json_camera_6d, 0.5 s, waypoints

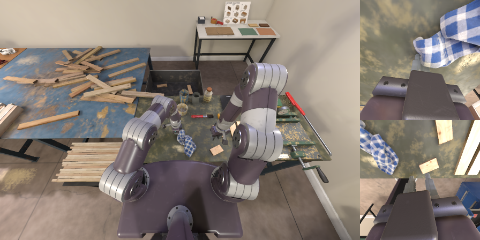R 229 112 771, -1 54 84, 98 -16 11, 28. L -30 101 979, 0 53 85, 1 85 -53, 4. Base. Head 0 57. Camera 1689, 0 -54 -84
{"right": {"position": [0.229, 0.112, 0.771], "rotation": [-0.191, -0.826, 0.530, 0.982, -0.158, 0.108], "gripper": 0.028}, "left": {"position": [-0.030, 0.101, 0.979], "rotation": [1.000, -0.009, 0.007, 0.011, 0.846, -0.533], "gripper": 0.004}, "base": [0.000, 0.000, 0.000], "head": [0.000, 1.000]}

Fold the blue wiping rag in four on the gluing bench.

{"right": {"position": [0.229, 0.112, 0.771], "rotation": [-0.191, -0.826, 0.530, 0.982, -0.158, 0.108], "gripper": 0.028}, "left": {"position": [-0.029, 0.095, 0.969], "rotation": [1.000, -0.010, 0.006, 0.012, 0.847, -0.532], "gripper": 0.001}, "base": [0.000, 0.000, 0.000], "head": [0.000, 1.000]}
